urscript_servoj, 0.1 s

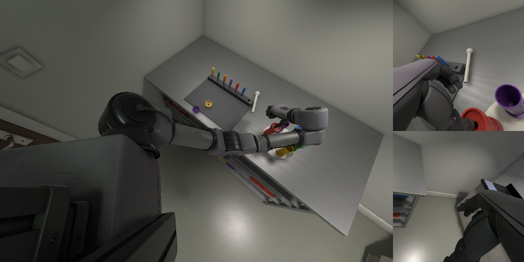R joints -9 120 130 72 -39 61, 486 -386 1226, 0 0 -100, 100 0 0, 96, tips 15 -12 123, 26 105 124, 5 106 125, -16 106 122, -40 102 103. L joints 46 -4 54 -40 -105 87, 612 333 1002, -5 -2 -100, 7 -100 2, 59, tips 16 -10 125, 24 -84 126, 5 -84 125, -11 -40 66, -27 -37 59. Torso joints 767. Base. Head 81 66. Camera 169 59 1616, 6 40 -91, 99 -15 0
servoj([-0.1586, 2.0967, 2.2608, 1.2636, -0.6804, 1.0659]) # right
rq_move(0) # right
set_thumb([0.015, -0.012, 0.123]) # right
set_index([0.026, 0.105, 0.124]) # right
set_middle([0.005, 0.106, 0.125]) # right
set_ring([-0.016, 0.106, 0.122]) # right
set_little([-0.040, 0.102, 0.103]) # right
servoj([0.8112, -0.0762, 0.9457, -0.6970, -1.8259, 1.5209]) # left
rq_move(99) # left
set_thumb([0.016, -0.010, 0.125]) # left
set_index([0.024, -0.084, 0.126]) # left
set_middle([0.005, -0.084, 0.125]) # left
set_ring([-0.011, -0.040, 0.066]) # left
set_little([-0.027, -0.037, 0.059]) # left
set_torso([0.767])
set_base([0.000, 0.000, 0.0000])
set_head([1.4215, 1.1528])

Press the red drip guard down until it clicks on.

servoj([-0.1579, 2.0942, 2.2625, 1.2623, -0.6829, 1.0662]) # right
servoj([0.7548, -0.0239, 1.0505, -0.6775, -1.8425, 1.4634]) # left
rq_move(92) # left
set_thumb([0.016, -0.008, 0.125]) # left
set_index([0.024, -0.085, 0.126]) # left
set_middle([0.005, -0.086, 0.125]) # left
set_ring([-0.012, -0.041, 0.065]) # left
set_base([0.000, 0.000, 0.0001])
